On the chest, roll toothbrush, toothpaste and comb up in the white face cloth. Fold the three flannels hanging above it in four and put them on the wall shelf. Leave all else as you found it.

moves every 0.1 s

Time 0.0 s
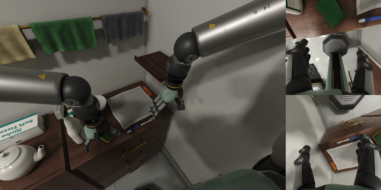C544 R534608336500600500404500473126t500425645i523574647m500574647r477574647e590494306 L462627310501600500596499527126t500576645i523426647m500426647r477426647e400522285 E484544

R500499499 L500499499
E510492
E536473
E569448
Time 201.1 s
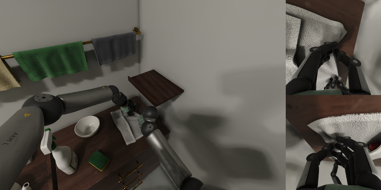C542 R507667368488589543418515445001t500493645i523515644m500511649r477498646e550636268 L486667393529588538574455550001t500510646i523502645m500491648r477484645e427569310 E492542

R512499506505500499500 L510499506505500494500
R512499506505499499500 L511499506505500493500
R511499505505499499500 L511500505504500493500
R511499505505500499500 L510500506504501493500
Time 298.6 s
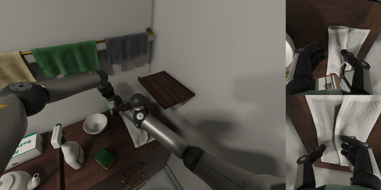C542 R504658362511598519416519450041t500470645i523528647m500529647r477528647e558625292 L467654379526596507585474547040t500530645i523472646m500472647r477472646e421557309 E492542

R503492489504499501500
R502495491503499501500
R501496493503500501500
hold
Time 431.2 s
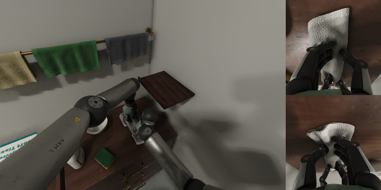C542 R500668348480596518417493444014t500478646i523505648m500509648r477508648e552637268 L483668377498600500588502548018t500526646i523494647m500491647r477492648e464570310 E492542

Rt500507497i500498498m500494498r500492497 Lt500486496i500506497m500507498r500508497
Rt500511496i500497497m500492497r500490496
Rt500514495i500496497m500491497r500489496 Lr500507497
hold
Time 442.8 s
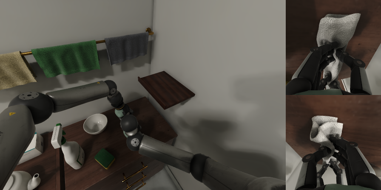C542 R490663343502595532418520446003t500485644i523499645m500506647r477496645e562629287 L478664372521597512585476547003t500516643i523503645m500494646r477501645e421566309 E492542

hold
hold
L501499499
L501499500
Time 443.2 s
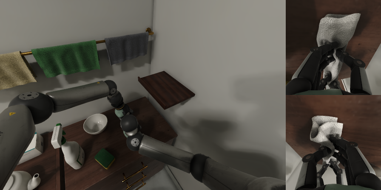C542 R490663343502595532418520446003t500485644i523498645m500506647r477496645e562629287 L478664373521597512585476547003t500516643i523503645m500494646r477501645e421566309 E492542

hold
hold
hold
R499500498t500506498i500502500m500495498r500502500
R497500497500501500500t500498500i500513502m500506500r500514502
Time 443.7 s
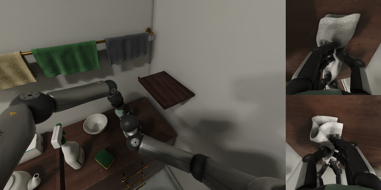C542 R490663343502595532418520446003t500485644i523499645m500506647r477497645e562629287 L478664373521597512585476547003t500516643i523503645m500494646r477501645e422566309 E492542

R497500497t500488501i500520502m500517500r500523502
R497499497500501500500t500485501i500522502m500520500r500526502
R497499496500502501500t500486501i500519501m500517500r500520501
R497500497t500493500m500509500r500512500
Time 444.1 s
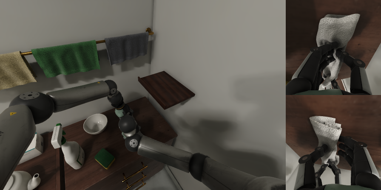C542 R488664342502595532417520448033t500473645i523521647m500524647r477522647e561628287 L478664373521597512585476547003t500516643i523503645m500494646r477501645e422566309 E492542

R497500497500501501500
R497500497500502500500
R497499497500502500500
R497499497
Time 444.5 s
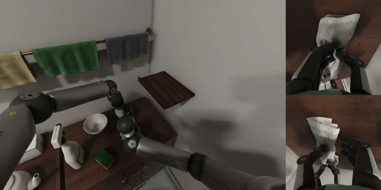C542 R487664341502595532416519450040t500470645i523527647m500528647r477528647e560628288 L478664373521597512585476547003t500516643i523503645m500494646r477501645e422566309 E492542

R497500497499501501500
R497500497499502501500
R497500497
R497499497500501500500
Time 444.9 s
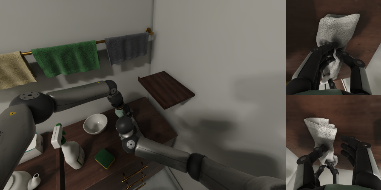C542 R485664340502595531415518451040t500470645i523527647m500528647r477528647e559628287 L478664373521597512585476547003t500516643i523503645m500494646r477501645e422566309 E492542

R497499497500501501500
R498500497500502501500
R499500498
hold
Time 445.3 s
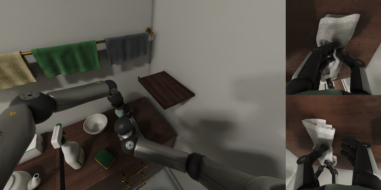C542 R484665339502595531414517453040t500470645i523527647m500528647r477528647e558628287 L478664373521597512585476547003t500516643i523503645m500494646r477501645e422566309 E492542

hold
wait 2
L499499498t500496498i500498500m500504498r500499500
L498500497t500503500i500486502m500493500r500488502
L498500497500500501500t500511501i500477502m500483500r500476502
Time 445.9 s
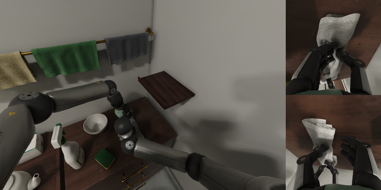C542 R484665339502595531414517453040t500470645i523527647m500528647r477528647e558628287 L478664372521597512585476547005t500516643i523500645m500493646r477498645e421566309 E492542

L497500497t500514501i500474501m500479500r500479501
L497499497499500501500t500512501i500480500r500481500
L497499497499500501500t500507501i500488500r500489500
L498500498
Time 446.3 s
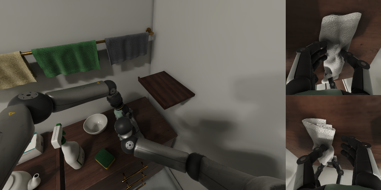C542 R484665339502595531414517453040t500470645i523527647m500528647r477528647e558628287 L477664372519598511586478547037t500529644i523474646m500473646r477475646e421566309 E492542

L497500498500500501500
L497500497499500502500
L497499497
L498499497500500501500
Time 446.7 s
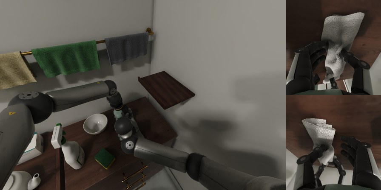C542 R484665339502595531414517453040t500470645i523527647m500528647r477528647e558628287 L475665371518598510586480547040t500530645i523473646m500472646r477472646e421565309 E492542

L497500497500500501500
L497500497499500501500
L497499498499500501500
L498499498500500501500
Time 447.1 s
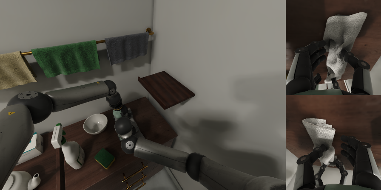C542 R484665339502595531414517453040t500470645i523527647m500528647r477528647e558628287 L474665370517598509586481547040t500530645i523473646m500472646r477472646e421565309 E492542

L498500497500500501500
Lt500499500
hold
L500499499
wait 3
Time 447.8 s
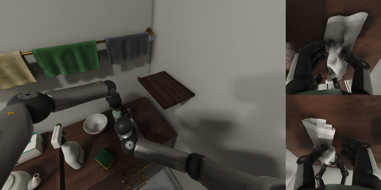C542 R484665339502595531414517453040t500470645i523527647m500528647r477528647e558628287 L473665370516598509586482547040t500530645i523473646m500472646r477472646e421565309 E492542

hold
hold
R500495499t500499500i500502500m500501500r500501500 L500496499t500501500i500498500m500498500r500498500
R501491498500500501500t500495500i500505500m500505500r500505500 L500493499t500505500i500494500m500494500r500494500
R501488498500499503500t500492500i500508500m500508500r500508500 L501489499t500510500i500491500m500491500r500491500
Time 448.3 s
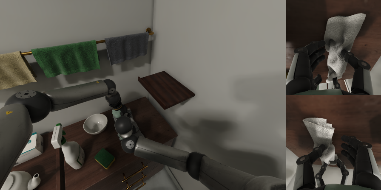C542 R484662339501595531413516453044t500468645i523530647m500530647r477530647e559628288 L473663370516598509586482547045t500532645i523469646m500469646r477469646e420564309 E492542

R502485497500499504500t500491500i500509500m500509500r500509500e503499502 L501486498i500491500m500492500r500492500
R504483495500499505500 L501484498
R506484494500499506500 L501483499i500497500
R508487491501498506500 L503483500
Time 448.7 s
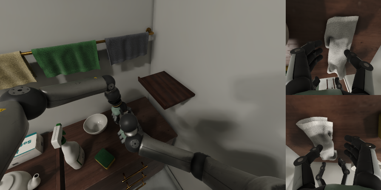C542 R486656337492595531413509451059t500461645i523538647m500537647r477537647e562628288 L473657370516598509586482547059t500539645i523462646m500463646r477463646e419561309 E492542

R510488489501497506500 L504484500
R511491488501497506500 L505484501
R510493489501497506500 L506486501
R509496491501497505500 L505489500
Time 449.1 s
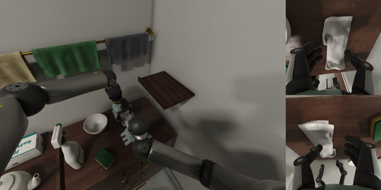C542 R490652333482593531415502447059t500461645i523538647m500538647r477538647e569631282 L476651371516598509586482547059t500539645i523462646m500463646r477463646e420557309 E492542

R506498493501498503500 L503492500
R503499495
R501499498500500501500
hold
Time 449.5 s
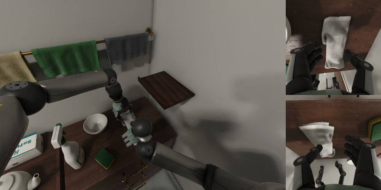C542 R491652332479593531416499446059t500461645i523538647m500538647r477538647e571633278 L476649371516598509586482547059t500540645i523462646m500463646r477463646e420556309 E492542

hold
R500501499500500499500t500502500i500498500m500498500r500498500 L497500500t500498500i500502500m500502500r500502500
R500503500500500498500t500505500i500494500m500494500r500495500 L494502501501500499500t500495500i500505500m500505500r500505500
R499505500500501497500t500509500i500491500m500491500r500491500 L490504503502500497500t500491500i500508500m500508500r500508500
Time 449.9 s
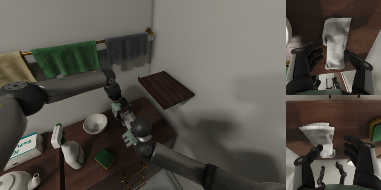C542 R491653332481593531416501446054t500463645i523535647m500534647r477535647e570633279 L474650372517598510586481547054t500537645i523465646m500465646r477465646e419557309 E492542

R498508500499501496500t500511500i500489500m500489500r500489500 L488506504502500497500t500489500i500510500m500511500r500510500
R498510499499501495500t500512500i500489500m500489500r500489500 L487508504502500497500t500499500i500501500m500501500r500501500
R499511499499501495500t500504499i500497499m500497499r500498499 L487510505502500496500t500495499i500503500m500502500r500503500
R500512500499501495500t500501500i500498500m500498500r500499500 L488511505502500496500t500497500i500502500m500502500r500502500
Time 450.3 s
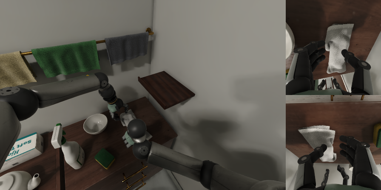C542 R490658332489595530415507447034t500473645i523525647m500525647r477526646e569631281 L468654374522597512585475546042t500531645i523470646m500471647r477471646e414560307 E492542

R499512499499500496500t500502500i500497500m500497500r500497500 L489511505502500497500t500495500i500505500m500505500r500505500
R500512499499500497500t500502500i500498500m500499500r500499500e494501499 L492513504501500497500t500496500i500505500m500505500r500504500
R500512499499500498500t500506499i500497499m500497499r500497500e494502497 L495515503501500498500i500501500m500501500r500501500
R501512500499500499500t500502500i500499500m500499500e494503495 L497516503501500498500t500493498i500503499m500503499r500503499
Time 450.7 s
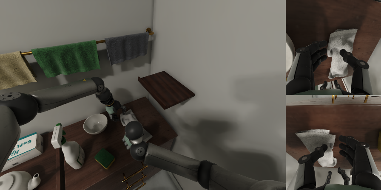C542 R490664332493596529416510447029t500476645i523522647m500523646r477524646e568631281 L465661377526596514584471546033t500526645i523475646m500475646r477475646e412564306 E492542

R502512500499501499500t500502500i500498500m500498500e494504493 L499516503t500499500i500500501m500501500r500500501
R502511499t500505498i500496499m500496499r500497499 L500515502501500499500t500497499i500502500m500502500r500502500
R501509499500500499500t500500501i500499500m500499500r500499500 L501514502t500502501i500501501m500500501r500500501
R501506500i500501500m500501500 L501511501i500501500r500501500
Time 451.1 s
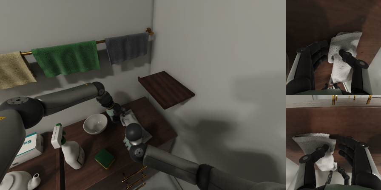C542 R491669333494596528415510448025t500478644i523520646m500520646r477521646e566633279 L465668378527595515583469546030t500525644i523476647m500476647r477476647e414568306 E492542

R501505499t500498501 L502508500
R501502499499500500500
hold
L500499499
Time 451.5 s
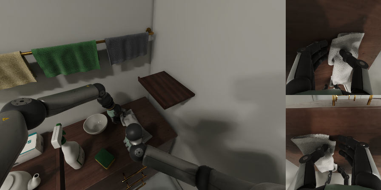C542 R491670333494596527415510448028t500476645i523522646m500522646r477522646e566634277 L465669378527595515583469546032t500526645i523476647m500476647r477476647e415570306 E492542

hold
hold
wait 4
R501499500t500504500i500497500m500497500r500497500 Lt500496500i500504500m500504500r500504500
Rt500505500i500495500m500496500r500495500 Lt500495500i500505500m500506500r500505500
